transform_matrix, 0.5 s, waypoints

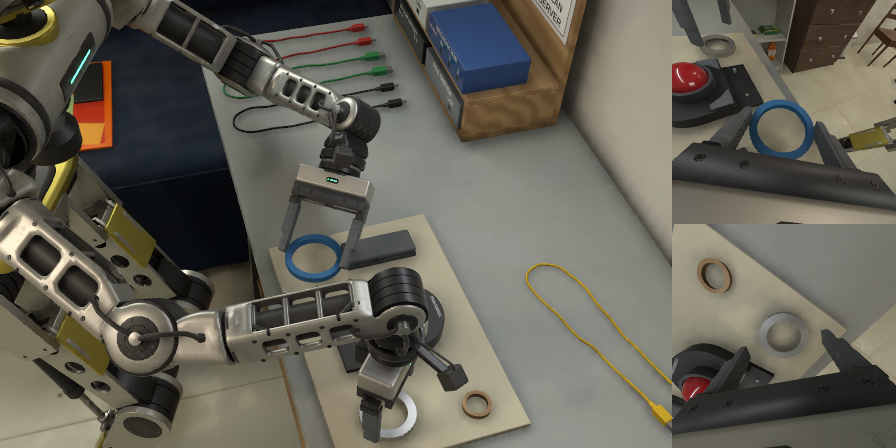R 581 -289 55, 0 0 -100, -29 -96 0, 100. L 443 -63 62, -16 -82 -55, -98 19 0, 85. Base. Camera 603 -904 1055, -10 67 -74, 99 16 1
right matrix: 0.957 -0.290 0.002 0.581 -0.290 -0.957 0.003 -0.289 0.001 -0.004 -1.000 0.055; gripper: 0.100
left matrix: -0.103 -0.982 -0.158 0.443 -0.540 0.189 -0.820 -0.063 0.835 0.001 -0.550 0.062; gripper: 0.085
base: 0.000 0.000 0.000

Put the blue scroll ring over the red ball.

right matrix: 0.957 -0.290 0.003 0.581 -0.290 -0.957 0.003 -0.289 0.001 -0.004 -1.000 0.055
left matrix: 0.054 -0.995 0.081 0.504 -0.545 -0.097 -0.832 -0.097 0.836 0.001 -0.548 0.106; gripper: 0.078
